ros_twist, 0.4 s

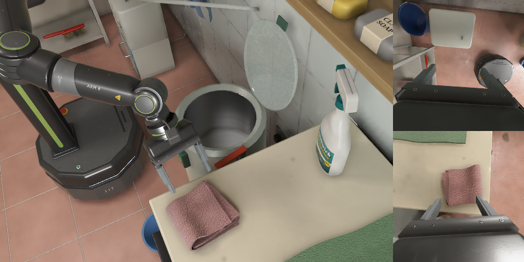R 303 -870 940, 8 -50 -86, -99 -16 0, 85. L 395 562 917, 0 0 -100, 0 -100 0, 110. Camera 239 -1318 1696, 14 59 -80, 91 -39 -13

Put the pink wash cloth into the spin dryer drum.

right_twist: {linear: {x: -0.024, y: -0.113, z: -0.093}, angular: {x: -0.08, y: -0.02, z: 0.05}}
right_gripper: {position: 0.085}
left_twist: {linear: {x: 0.000, y: 0.000, z: 0.000}, angular: {x: 0.00, y: 0.00, z: 0.00}}
left_gripper: {position: 0.110}
